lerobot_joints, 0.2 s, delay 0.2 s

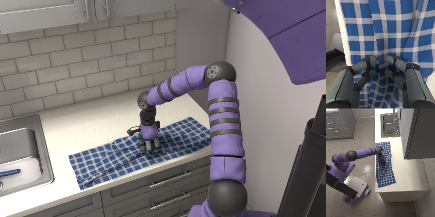R joints 89 47 51 104 -46 52 39, 354 -391 933, 0 0 -100, 57 -82 0, 17, tips 18 -16 147, 18 17 147, -18 17 147, -18 -17 147. Torso joints 584. Camera 168 629 1860, 10 -82 -57, -99 -12 0
{"j1.pos": 88.8, "j2.pos": 47.5, "j3.pos": 51.0, "j4.pos": 104.0, "j5.pos": -46.5, "j6.pos": 52.2, "j7.pos": 39.0, "grip.pos": 14, "thumb_x.pos": 18.4, "thumb_y.pos": -16.3, "thumb_z.pos": 146.7, "index_x.pos": 18.4, "index_y.pos": 17.1, "index_z.pos": 146.7, "middle_x.pos": -18.4, "middle_y.pos": 16.7, "middle_z.pos": 146.5, "ring_x.pos": -18.4, "ring_y.pos": -17.1, "ring_z.pos": 146.7, "t1.pos": 583.9}

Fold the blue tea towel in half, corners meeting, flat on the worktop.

{"j1.pos": 88.8, "j2.pos": 47.5, "j3.pos": 51.0, "j4.pos": 104.0, "j5.pos": -46.5, "j6.pos": 52.2, "j7.pos": 39.0, "grip.pos": 3, "thumb_x.pos": 18.4, "thumb_y.pos": -8.4, "thumb_z.pos": 146.7, "index_x.pos": 18.4, "index_y.pos": 9.6, "index_z.pos": 146.7, "middle_x.pos": -18.4, "middle_y.pos": 9.2, "middle_z.pos": 146.6, "ring_x.pos": -18.4, "ring_y.pos": -9.5, "ring_z.pos": 146.7, "t1.pos": 583.9}
